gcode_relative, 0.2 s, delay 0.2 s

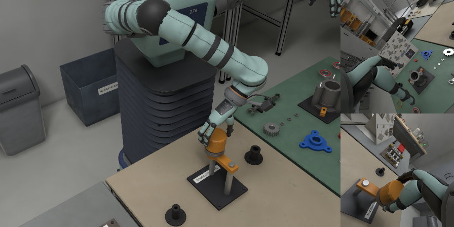R 555 -172 182, 0 -1 -100, -6 -100 1, 64, tips 13 1 105, 18 78 105, 4 78 105. L 372 390 350, 0 0 -100, -100 0 0, 81, tips 13 10 103, 18 -89 104, 3 -90 105. Base. Camera 1123 -684 925, -64 40 -66, 53 85 1

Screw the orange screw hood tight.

T1 G91 G1 X-1.1 Y1.0 Z-0.4 A-0.2 B0.1 C18.8 S51.8
T1 M100 (thumb) 0.1 1.9 0.0
T1 M100 (index) 0.0 -1.9 0.0
T1 M100 (middle) 0.0 -2.6 0.0
T2 G91 G1 X-0.3 Y-0.2 Z0.2
